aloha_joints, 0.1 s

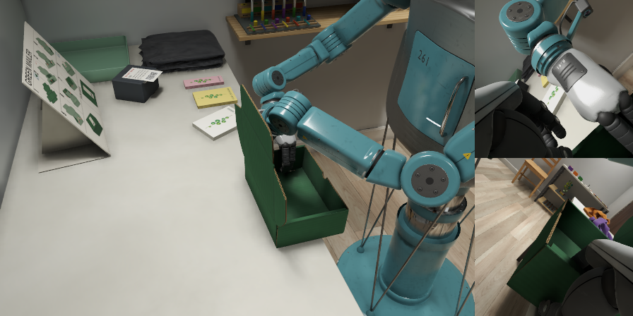R joints 29 35 -40 95 79 -64 -61, 411 -120 20, 1 15 -99, 6 99 15, 4, tips 15 40 121, 20 58 125, 5 60 123. L joints 48 1 -51 77 54 -61 -41, 487 -117 101, 15 -16 -97, -7 98 -17, 9, tips 15 -34 124, 21 -61 125, 4 -57 125. Torso joints 310. Base. Camera 735 675 722, -19 -76 -62, -97 25 -1
[0.843, 0.012, -0.882, 1.345, 0.948, -1.066, -0.715, 0.10, 0.015, -0.034, 0.124, 0.021, -0.061, 0.125, 0.004, -0.057, 0.125, 0.499, 0.604, -0.690, 1.654, 1.374, -1.123, -1.065, 0.04, 0.015, 0.040, 0.121, 0.020, 0.058, 0.125, 0.005, 0.060, 0.123, 0.310, 0.000, 0.000, 0.000]

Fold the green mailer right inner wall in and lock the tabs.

[0.843, 0.014, -0.882, 1.347, 0.948, -1.066, -0.714, 0.01, 0.015, -0.039, 0.124, 0.021, -0.057, 0.125, 0.004, -0.052, 0.125, 0.498, 0.603, -0.691, 1.651, 1.373, -1.122, -1.068, 0.00, 0.017, 0.063, 0.111, 0.020, 0.038, 0.116, 0.005, 0.053, 0.120, 0.310, 0.000, 0.000, 0.000]
